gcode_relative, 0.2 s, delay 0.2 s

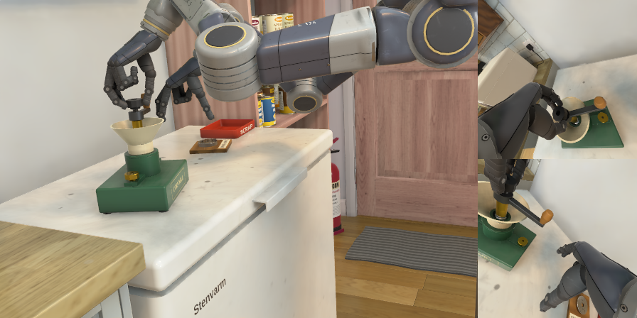R 573 -151 985, 0 0 -100, 100 0 0, 96, tips 15 -12 123, 24 105 124, 6 106 125, -10 40 66, -21 39 60. L 624 26 1057, 0 0 -100, -94 -34 0, 29, tips 15 -25 124, 24 -68 125, 6 -68 125, -9 -40 61, -21 -40 54. Base. Camera 240 1001 1208, 18 -95 -27, -98 -16 -8

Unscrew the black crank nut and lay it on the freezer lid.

T2 G91 G1 X0.0 Y0.0 Z0.0 A0.0 B0.0 C0.0 S46.3
T2 M100 (thumb) 0.0 4.6 0.0
T2 M100 (index) 0.0 -4.8 0.0
T2 M100 (middle) 0.0 -5.8 0.0
T2 M100 (ring) -0.3 0.0 1.6
T2 M100 (little) -0.8 -0.1 3.7
